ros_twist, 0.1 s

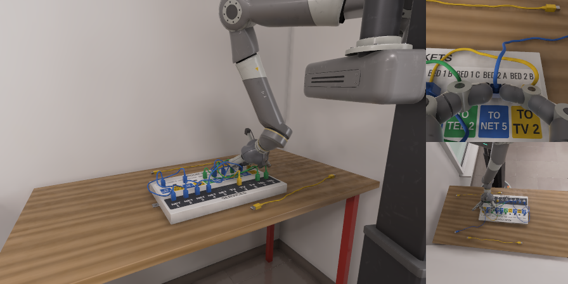R 527 236 66, 73 26 -63, 34 -94 1, 7, tips 0 -17 158, 30 126 156, 0 13 161, -30 127 155. Base. Camera -437 465 404, 97 -11 -23, -11 -99 -1

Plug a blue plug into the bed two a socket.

twist: {linear: {x: -0.002, y: 0.011, z: -0.017}, angular: {x: -0.18, y: -0.06, z: 0.01}}
gripper: {position: 0.000}
thumb: {thumb_x: 0.000, thumb_y: 0.000, thumb_z: 0.000}
index: {index_x: 0.000, index_y: 0.000, index_z: 0.000}
middle: {middle_x: 0.000, middle_y: 0.000, middle_z: 0.000}
ring: {ring_x: 0.000, ring_y: 0.000, ring_z: 0.000}
cmd_vel: {linear: {x: 0.000, y: 0.000}, angular: {z: 0.00}}
